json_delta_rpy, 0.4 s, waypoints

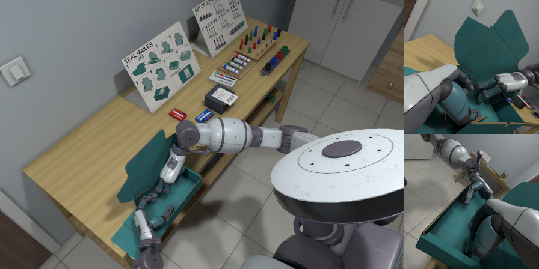R 607 -65 803, 10 2 -99, -7 100 1, 40, tips 21 29 152, 29 88 154, 6 90 154. L 580 28 814, 7 -95 -30, -100 -7 -4, 55, tips 22 -21 153, 30 -96 154, 6 -95 154. Base. Camera 155 358 1920, 36 -50 -79, -80 -61 2

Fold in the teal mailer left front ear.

{"right": {"position": {"x": -0.1, "y": -3.2, "z": -13.8}, "rotation": {"roll": -1.1, "pitch": 0.1, "yaw": 0.0}, "grip": 0.37, "thumb": {"thumb_x": 1.1, "thumb_y": -2.7, "thumb_z": 0.6}, "index": {"index_x": 0.5, "index_y": 1.8, "index_z": 0.9}, "middle": {"middle_x": 0.0, "middle_y": 0.1, "middle_z": 0.0}}, "left": {"position": {"x": 0.3, "y": 12.2, "z": -1.0}, "rotation": {"roll": 0.0, "pitch": 0.1, "yaw": -0.2}, "grip": 0.47, "thumb": {"thumb_x": 0.4, "thumb_y": 0.7, "thumb_z": 0.0}, "index": {"index_x": -0.8, "index_y": 0.0, "index_z": 0.0}, "middle": {"middle_x": 0.0, "middle_y": -1.0, "middle_z": 1.0}}, "base": {"forward": 0.0, "left": -0.1, "turn_left": 0.0}}
